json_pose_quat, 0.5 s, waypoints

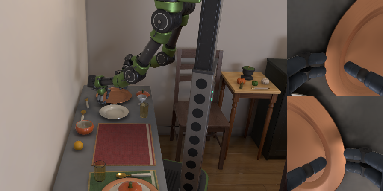R 495 -271 776, 5 29 -96, -16 -94 -29, 26, tips 0 -22 130, 12 21 131, -12 22 131. L 533 -53 776, -5 -29 -96, -17 -94 29, 26, tips 0 22 130, 12 -21 131, -12 -21 131. Base. Camera -243 1730 1768, 24 -87 -44, -96 -29 4
{"right": {"position": [0.495, -0.271, 0.776], "rotation": [0.148, -0.985, 0.084, -0.011], "gripper": 0.026, "thumb": [0.000, -0.022, 0.130], "index": [0.012, 0.021, 0.131], "middle": [-0.012, 0.022, 0.131]}, "left": {"position": [0.533, -0.053, 0.776], "rotation": [0.146, 0.985, -0.088, -0.014], "gripper": 0.026, "thumb": [0.000, 0.022, 0.130], "index": [0.012, -0.021, 0.131], "middle": [-0.012, -0.021, 0.131]}, "base": [0.000, 0.000, 0.000]}

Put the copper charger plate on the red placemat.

{"right": {"position": [0.495, -0.265, 0.778], "rotation": [0.149, -0.985, 0.084, -0.012], "gripper": 0.013, "index": [0.012, 0.019, 0.130], "middle": [-0.012, 0.015, 0.129]}, "left": {"position": [0.532, -0.057, 0.776], "gripper": 0.014, "index": [0.012, -0.016, 0.130], "middle": [-0.012, -0.019, 0.130]}, "base": [0.000, -0.001, -0.001]}
